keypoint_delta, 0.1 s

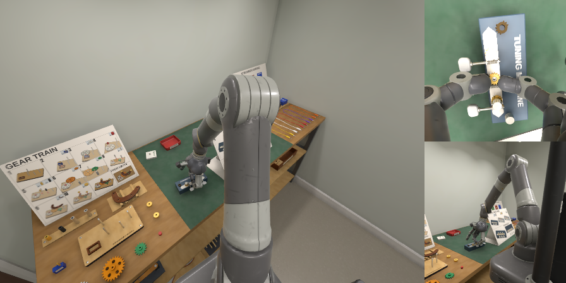R -99 724 538, -22 97 -7, -38 -2 93, 8, tips 0 -18 158, 30 101 173, 0 14 160, -30 106 172. Base. Camera 766, 0 65 76, 100 0 0

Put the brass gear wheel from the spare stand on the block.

R500501500498500504502500496i500500500r500501500 B500500500
